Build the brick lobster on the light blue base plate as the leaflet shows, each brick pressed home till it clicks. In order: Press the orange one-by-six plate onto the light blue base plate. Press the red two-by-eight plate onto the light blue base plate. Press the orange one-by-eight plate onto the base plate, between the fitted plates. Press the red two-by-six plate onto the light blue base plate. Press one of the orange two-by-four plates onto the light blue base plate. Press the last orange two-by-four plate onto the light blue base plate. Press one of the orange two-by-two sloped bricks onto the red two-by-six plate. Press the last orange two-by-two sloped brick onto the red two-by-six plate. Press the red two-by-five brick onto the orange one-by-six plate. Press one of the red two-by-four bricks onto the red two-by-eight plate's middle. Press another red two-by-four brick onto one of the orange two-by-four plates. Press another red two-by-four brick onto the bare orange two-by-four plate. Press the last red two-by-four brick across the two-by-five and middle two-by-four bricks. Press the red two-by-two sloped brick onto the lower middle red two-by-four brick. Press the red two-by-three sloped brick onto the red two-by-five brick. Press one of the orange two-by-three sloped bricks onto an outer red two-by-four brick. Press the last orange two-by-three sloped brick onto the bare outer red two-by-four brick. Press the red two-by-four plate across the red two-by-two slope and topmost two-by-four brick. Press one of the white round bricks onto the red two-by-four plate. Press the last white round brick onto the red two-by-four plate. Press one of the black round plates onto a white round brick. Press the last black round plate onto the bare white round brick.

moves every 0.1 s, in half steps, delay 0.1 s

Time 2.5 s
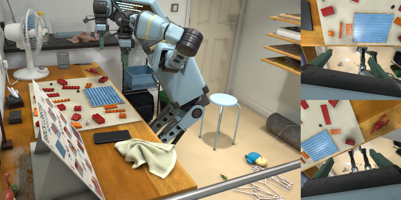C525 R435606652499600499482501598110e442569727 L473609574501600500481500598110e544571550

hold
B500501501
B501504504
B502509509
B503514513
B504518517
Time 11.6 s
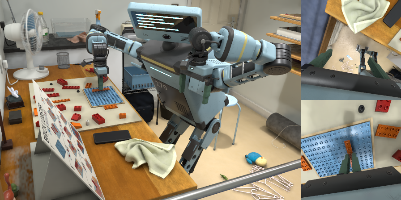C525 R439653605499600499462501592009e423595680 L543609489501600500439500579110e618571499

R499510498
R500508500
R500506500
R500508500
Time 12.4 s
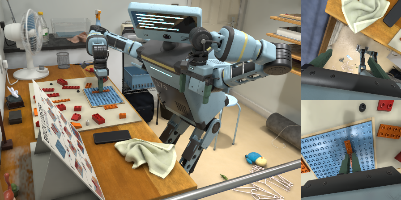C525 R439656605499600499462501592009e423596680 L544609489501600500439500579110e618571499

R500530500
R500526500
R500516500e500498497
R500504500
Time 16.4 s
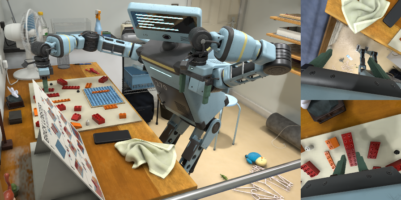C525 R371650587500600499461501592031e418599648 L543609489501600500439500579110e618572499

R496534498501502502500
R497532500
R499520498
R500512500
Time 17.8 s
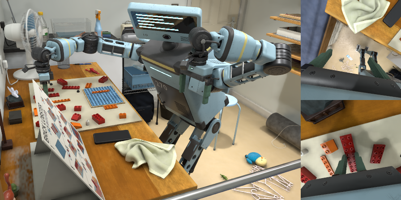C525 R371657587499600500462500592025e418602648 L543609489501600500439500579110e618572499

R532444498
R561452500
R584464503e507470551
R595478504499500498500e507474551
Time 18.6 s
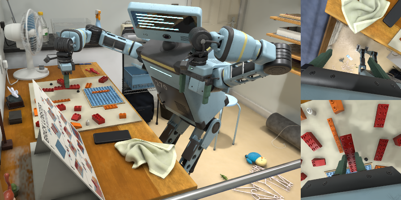C525 R402643587499600499462501592025e420592662 L543609489501600500439500579110e618571499

R602500501e507484512
R602504501
R602506501
R600508501
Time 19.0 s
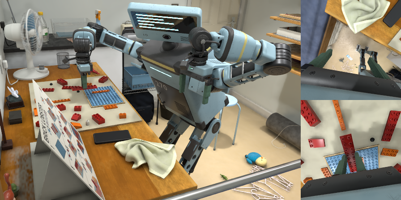C525 R424644588499600499462501592025e421590665 L543609489501600500439500579110e618572499

R594514503
R585518502e502490483
R561524500e502490483
R536528500
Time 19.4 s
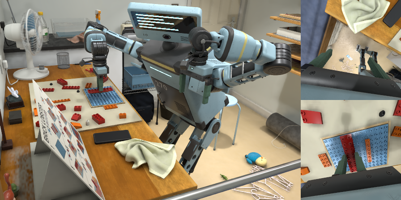C525 R443647588499600499462501592025e422588663 L543609489501600500439500579110e618571499

R516528500
R503524500
R500512500
hold
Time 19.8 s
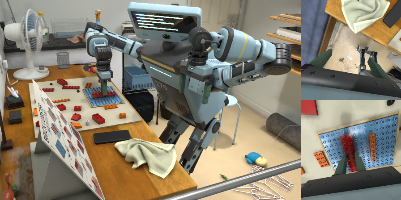C525 R446652588500600499462501592025e421589661 L543609489501600500439500579110e618571499

R500500500
hold
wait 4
R498504501
R497508500
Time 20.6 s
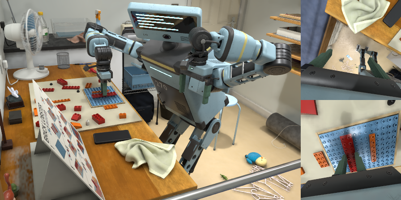C525 R446653588500600499462501592025e421589661 L543609489501600500439500579110e618571499

R497510500
R500508500
R500506500
R500508500
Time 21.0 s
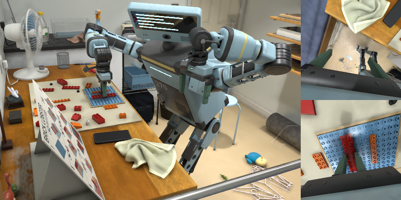C525 R446654588500600499462501592025e421590661 L543609489501600500439500579110e618571499

R500514500
R500524500
R500534500
R501542502
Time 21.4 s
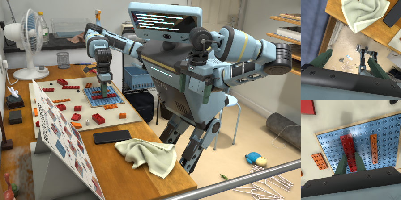C525 R446655588499600498462501592025e421591660 L544609489501600500439500579110e618571499

hold
R501534502
R500518500
R500504500
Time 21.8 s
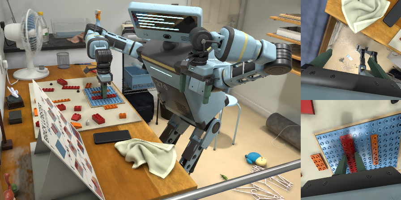C525 R446656588499600498462501592025e420591660 L544609489501600500439500579110e618571499

R500500500
hold
hold
hold
R500500500502500499510
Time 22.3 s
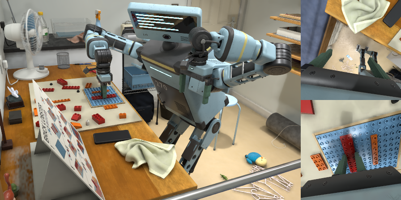C525 R446656588499600499462501592025e420591660 L543609489501600500439500579110e618571499

R500500500502500499508
hold
hold
hold
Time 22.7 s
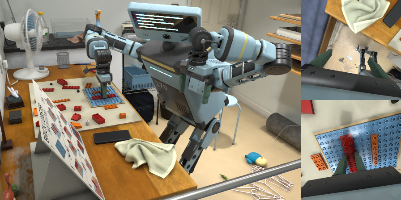C525 R446656588500600499462501592025e420591660 L543609489501600500439500579110e618571499

hold
hold
hold
R496476498e505484503
R485454497500500500483e509476505
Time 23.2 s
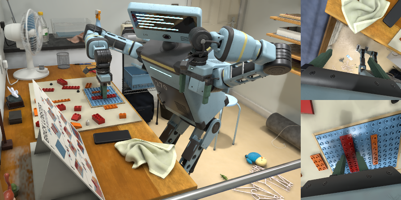C525 R446656588500600499462501592033e420591660 L543609489501600500439500579110e618571499

R456452486e505486506
R427462478500498500500e502496499
R409474475e499500493
R404484471
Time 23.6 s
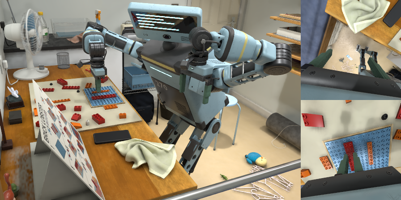C525 R437647585500600499461501592016e421588661 L543609489501600500439500579110e618571499

R401492471
R401496471498498501500
R401500471
R403504470500498503500e498510458
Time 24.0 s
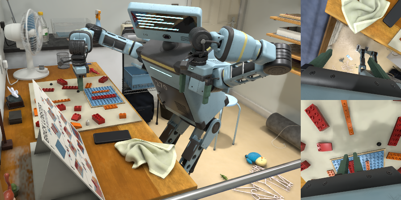C525 R415644579500600499460501592016e420591657 L543609489501600500439500579110e618571499

R408508473501498502500e500510454
R416512474e501512453
R436518479
R456522486498498501500
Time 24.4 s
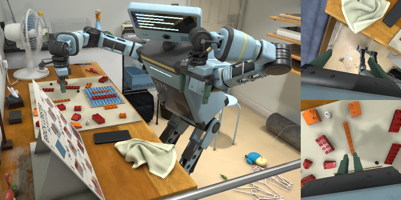C525 R395645574500600500459501591016e420593647 L543609489501600500439500579110e618571499

R477522493
R490520497
R499512498
hold
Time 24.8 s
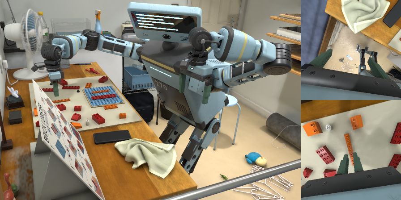C525 R389650572500600499459501591016e420596643 L543609489501600500439500579110e618571499

hold
hold
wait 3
R500518500
R501534502
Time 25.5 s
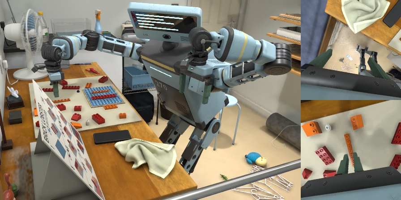C525 R389650572500600499459501591016e420596643 L543609489501600500439500579110e618571499

R501532502
R500520500
R500512500501502502500
R500506500
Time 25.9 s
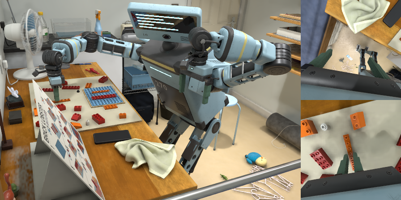C525 R389656572500600499459501591016e419599643 L543609489501600500439500579110e618571499

R500502500500500500500
hold
R500500500500500500484
hold
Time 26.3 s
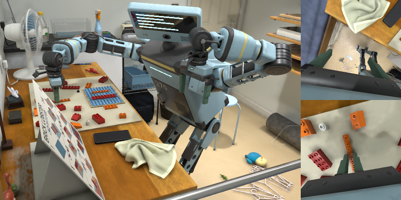C525 R389657572499600499459500591016e419599643 L543609489501600500439500579110e618571499

hold
hold
hold
hold
R500474500
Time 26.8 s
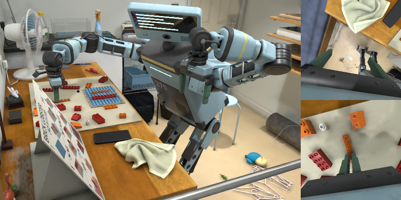C525 R389657572499600499459500591009e419599643 L543609489501600500439500579110e618571499

R505448503
R532440515
R563450532e505462552
R583466541
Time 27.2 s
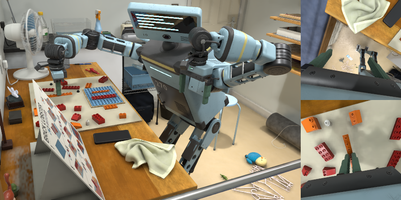C525 R394647574499600499459500591009e419595646 L543609489501600500439500579110e618571499

R594480546499502498500
R598492547
R598496547502502499500
R598502547e507492548
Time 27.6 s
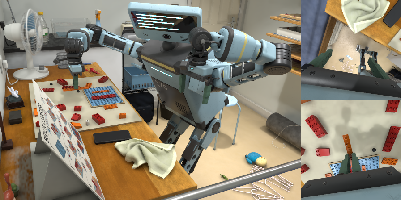C525 R414643584499600498460501592009e420591660 L543609489501600500439500579110e618571499

R598506547e509490544
R594514546500502497500e507496538
R586520542e505500529
R565526531
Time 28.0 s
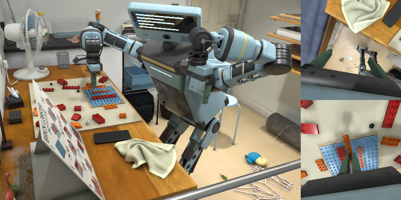C525 R435645594499600499461501592009e422589669 L543609489501600500439500579110e618571499

R540532519
R517530509
R504524502
R500514500
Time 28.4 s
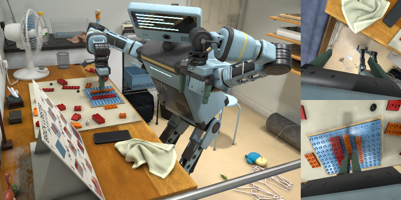C525 R442651597499600499461501592009e422591672 L543609489501600500439500579110e618572499

hold
hold
R500500500
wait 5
R500506500
R500510500500502500500
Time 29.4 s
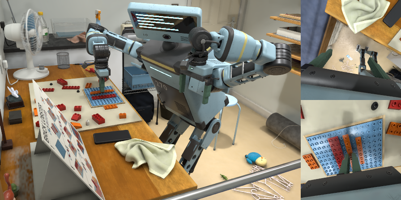C525 R442653597500600499461501592009e422592672 L543609489501600500439500579110e618571499

R500510500
R499506498
R500506500
R500508500
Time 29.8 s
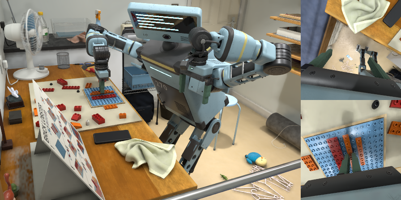C525 R442654597500600499462501592009e421593671 L543609489501600500439500579110e618571499

R500514500
R500520500
R500528500
R500534500
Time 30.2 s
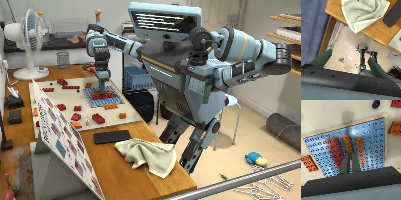C525 R442655597499600499462501592009e421593671 L544609489501600500439500579110e618571499

R500530500
R500528500502500499500
R500516500
R500504500e502494499
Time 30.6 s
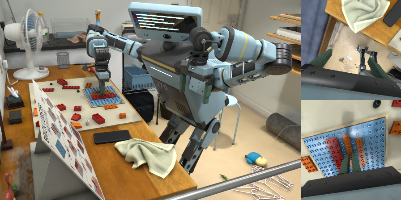C525 R442656597499600499462501592009e421594671 L544609489501600500439500579110e618571499

R500500500
hold
hold
R500500500500500500513
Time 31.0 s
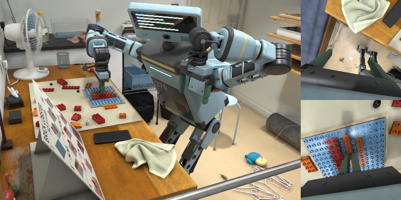C525 R442656597499600499462500592009e421593671 L543609489501600500439500579110e618571499

hold
hold
hold
hold
hold
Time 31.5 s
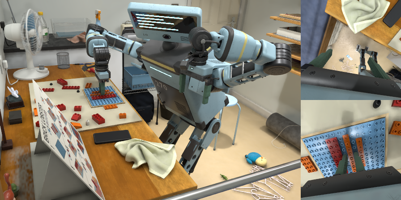C525 R442656597499600499462500592022e421593671 L543609489501600500439500579110e618571499

R492476503500502500500
R481454508500504500509
R455450520500508500500
R426462532500514500500
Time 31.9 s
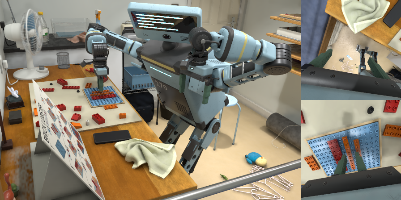C525 R439650598499600499464500593031e422592673 L543609489501600500439500579110e618571499

R408474542500518500500e512510551
R402484544500518500500e512512544
R402494544500518500500e510516538
R404500543500518500500
